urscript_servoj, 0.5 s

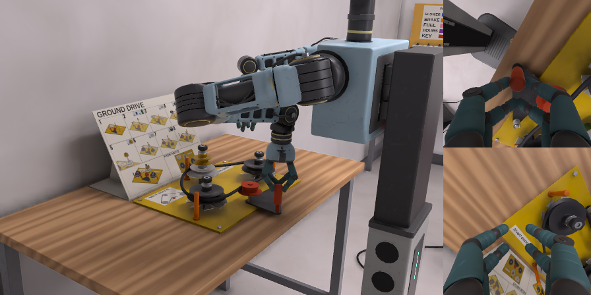R joints 90 47 -99 90 90 -81 -98, 520 -235 166, 0 0 -100, -78 62 0, 25, tips 19 -21 131, 19 21 131, -19 21 131, -19 -21 131. L joints 75 25 -108 133 -117 82 143, 235 37 91, 0 0 -100, 86 51 0, 16, tips 18 16 129, 19 -16 130, -19 -5 125, -19 4 125. Torso joints 773. Base. Camera -345 1191 608, 54 -79 -30, -82 -57 2
servoj([1.5673, 0.8218, -1.7274, 1.5711, 1.5635, -1.4105, -1.7178]) # right
rq_move(197) # right
set_thumb([0.019, -0.021, 0.131]) # right
set_index([0.019, 0.021, 0.131]) # right
set_middle([-0.019, 0.021, 0.131]) # right
set_ring([-0.019, -0.021, 0.131]) # right
servoj([1.3082, 0.4285, -1.8839, 2.3129, -2.0414, 1.4348, 2.4874]) # left
rq_move(218) # left
set_thumb([0.018, 0.016, 0.129]) # left
set_index([0.019, -0.016, 0.130]) # left
set_middle([-0.019, -0.005, 0.125]) # left
set_ring([-0.019, 0.004, 0.125]) # left
set_torso([0.773])
set_base([0.000, 0.000, 0.0000])

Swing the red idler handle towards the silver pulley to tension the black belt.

servoj([1.5661, 0.8169, -1.7276, 1.5646, 1.5640, -1.4105, -1.7193]) # right
rq_move(196) # right
set_thumb([0.019, -0.021, 0.132]) # right
set_index([0.019, 0.022, 0.131]) # right
set_middle([-0.019, 0.022, 0.131]) # right
set_ring([-0.019, -0.022, 0.131]) # right
servoj([1.3423, 0.4748, -1.8878, 2.2935, -2.0089, 1.3970, 2.3075]) # left
rq_move(253) # left
set_thumb([0.018, -0.018, 0.108]) # left
set_index([0.019, 0.030, 0.092]) # left
set_middle([-0.019, 0.029, 0.096]) # left
set_ring([-0.019, -0.029, 0.096]) # left
set_base([0.000, 0.000, 0.0002])
